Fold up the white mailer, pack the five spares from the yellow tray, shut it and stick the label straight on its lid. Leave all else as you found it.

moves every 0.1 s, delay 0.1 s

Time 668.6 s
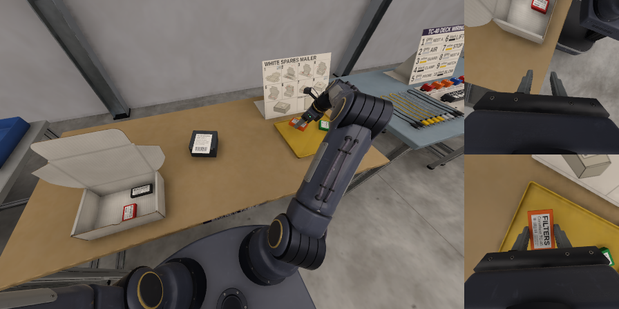C552 R578632399471593524563500577049e569551316 L355601258529594518553500415036e414533231 E482552

R445494459499492500500
R447494460499492500500
R446494460499493500500
R446494460500493501500
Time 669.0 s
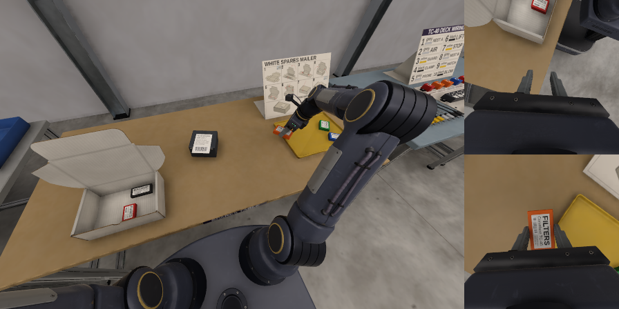C552 R554630381469593521554499584049e565539300 L355601258529594518553500415036e414533231 E482552

R447494461500492501500
R446494460499492500500
R445493460499492500500
R447493461500492500500
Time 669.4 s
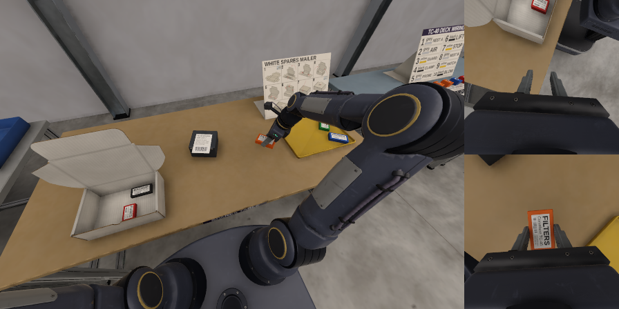C552 R530627365467593517544500590049e564534288 L355601258529594518553500415036e414533231 E482552

R447494460500493500500
R446494459499493501500
R446493460499492501500
R446493461500492500500
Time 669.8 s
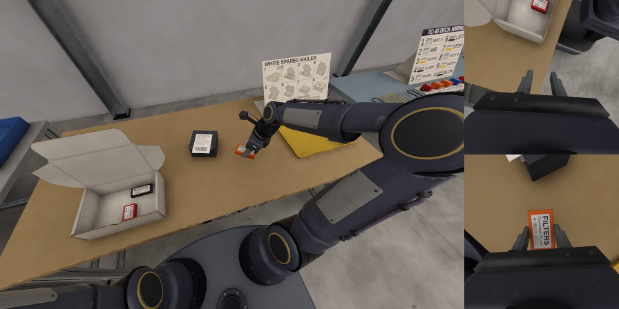C552 R507625348465593513534500594049e564533282 L355601258529594518553500415036e414533231 E482552

R446494461500492500500
R447494460500493501500
R446493460500493501500
R446494461499492501500
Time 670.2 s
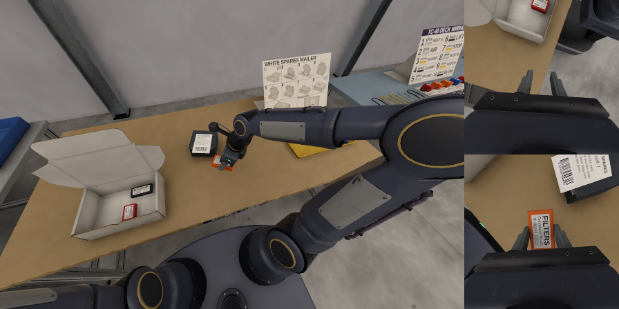C552 R483622331464593509523499597049e561532284 L355601258529594518553500415036e414533231 E482552

R446495464499492501500
R445495466500492500500
R444496468500491500500e462499514
R444497471500491501500e458500513
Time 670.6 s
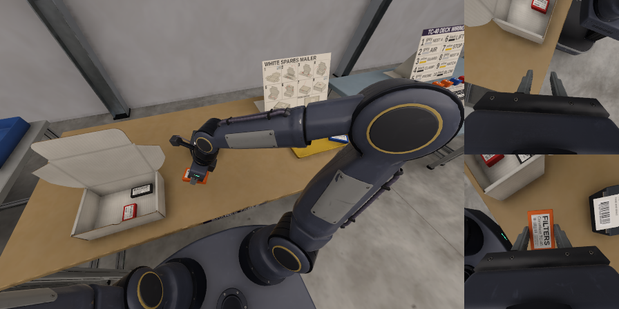C552 R459620316463593504511500599049e548532291 L355601258529594518553500415036e414533231 E482552

R443498473500491501500
R442498476500491501500
R443499478500490501500
R442499478500490501500
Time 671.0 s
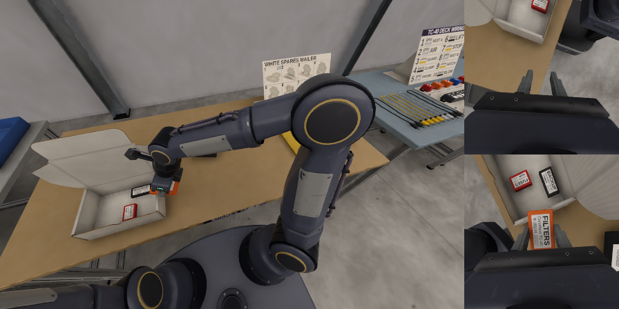C552 R434620305463593499497500600049e527534296 L355602258529594518553500415036e414533231 E482552

R444499479500491500500
R442498479500490501500
R443499479500490501500
R443500479500491501500
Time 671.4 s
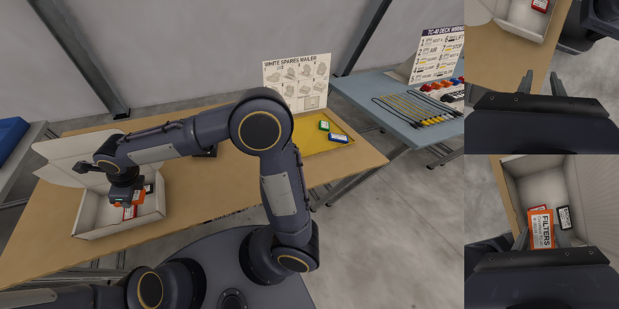C552 R409620297464593494483500598049e505542298 L355602258529594518553500415036e414533231 E482552

R443502479500491501500
R455513483500492501500
R469530489500494501500
R484541494
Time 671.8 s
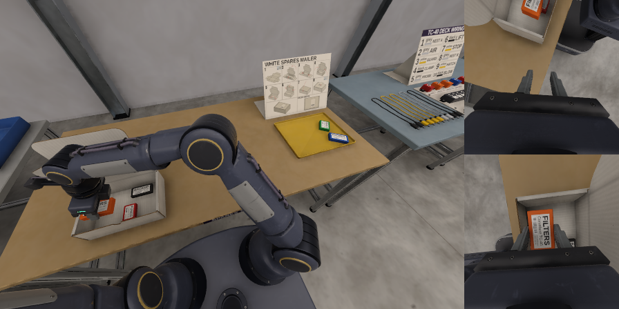C552 R389627289465593489471500596049e486554296 L355602258529594518553500415036e414533231 E482552

R495545498
R501538500
R502529501500500500509
R501516500
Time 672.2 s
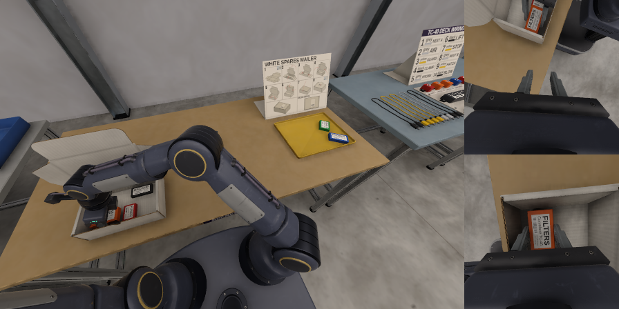C552 R387643289464593489471500596049e481560298 L356602258529594518553500415036e414533231 E482552

R501505500
hold
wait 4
R502499499
hold
